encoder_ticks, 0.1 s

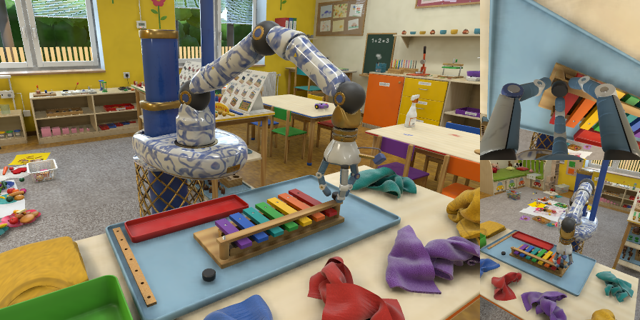R joints -20 50 -24 74 21 60 99, 624 56 88, 0 0 -100, -28 -96 0, 34, tips 0 -25 147, 21 12 146, -22 13 147. Torso joints 464. Base. Camera 1041 -669 466, -70 63 -34, 67 74 1
1823,2614,1774,2895,2285,2731,3179,34,0,-25,147,21,12,146,-22,13,147,464,0,0,2048

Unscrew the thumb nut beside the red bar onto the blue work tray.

1823,2615,1775,2894,2285,2731,3176,27,0,-21,147,18,11,146,-18,10,147,464,0,0,2048
